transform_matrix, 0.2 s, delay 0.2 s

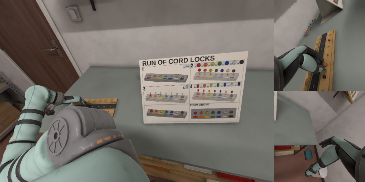R 428 -185 278, -1 0 -100, 100 0 -1, 81, tips 13 -10 103, 18 89 104, 3 90 105. L -34 605 42, 0 0 -100, -98 -19 0, 13, tips 12 -27 105, 20 -52 106, 5 -52 105. Base. Head 62 39. Camera 105 76 516, 26 69 -68, 88 -46 -13
right matrix: 0.001 1.000 -0.008 0.428 1.000 -0.001 -0.004 -0.185 -0.004 -0.008 -1.000 0.278; gripper: 0.081; thumb: 0.013 -0.010 0.103; index: 0.018 0.089 0.104; middle: 0.003 0.090 0.105
left matrix: 0.189 -0.982 0.005 -0.034 -0.982 -0.189 -0.002 0.605 0.003 -0.004 -1.000 0.042; gripper: 0.013; thumb: 0.012 -0.027 0.105; index: 0.020 -0.052 0.106; middle: 0.005 -0.052 0.105
base: 0.000 0.000 0.000
head: 1.091 0.688

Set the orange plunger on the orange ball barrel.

right matrix: 0.001 1.000 -0.009 0.428 1.000 -0.001 -0.004 -0.185 -0.004 -0.009 -1.000 0.278
left matrix: 0.188 -0.982 0.002 -0.033 -0.982 -0.188 -0.003 0.606 0.003 -0.002 -1.000 0.041
head: 1.089 0.687
